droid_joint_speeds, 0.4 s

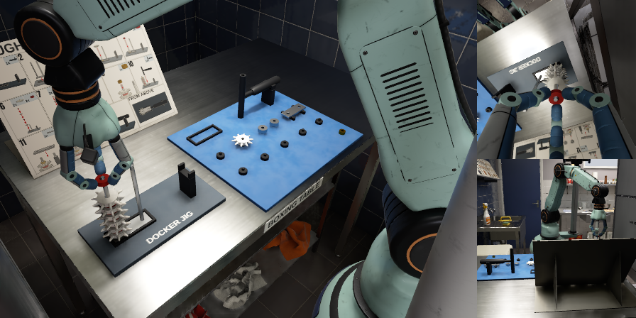R joints -27 17 94 -4 62 -2, 435 221 175, 0 0 -100, 85 52 0, 21, tips 0 -18 146, 15 9 146, -16 10 145. Torso joints 283. Base. Camera -13 423 598, 47 -60 -65, -76 -64 4

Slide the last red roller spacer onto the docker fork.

[0.01, 0.08, 0.11, -0.01, -0.19, 0.01, 0.96, 0.000, 0.000, 0.000, -0.001, -0.001, -0.002, 0.000, -0.004, -0.002, 0.000, 0.000, 0.000, 0.000]
